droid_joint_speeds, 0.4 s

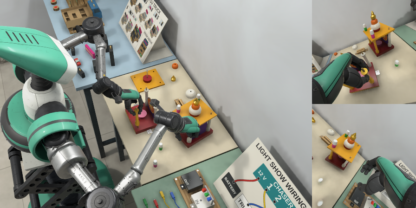R joints 101 80 -78 116 -100 70 -152, 506 -300 223, 0 0 -100, 98 18 0, 31, tips 15 23 124, 23 70 126, 6 70 125, -10 40 66, -21 39 60. L joints 102 24 -95 130 49 -92 122, 393 -55 142, 9 -24 -97, -98 -17 -5, 7, tips 15 -34 124, 24 -56 125, 7 -55 125, -10 -43 56, -22 -42 51. Torso joints 218. Base. Camera 126 -907 1265, 25 59 -77, 92 -39 0

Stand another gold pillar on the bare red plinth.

[0.00, 0.00, 0.00, 0.00, 0.00, 0.00, 0.00, 0.67, 0.000, 0.000, 0.000, 0.000, 0.000, 0.000, 0.000, 0.000, 0.000, 0.000, 0.000, 0.000, 0.000, 0.000, 0.000, -0.07, 0.11, -0.02, 0.04, -0.10, 0.13, 0.04, 1.00, 0.002, 0.009, 0.003, 0.002, -0.004, 0.002, -0.001, -0.003, 0.003, 0.000, 0.000, 0.000, 0.000, 0.000, 0.000, 0.000, 0.000, 0.000, 0.000]
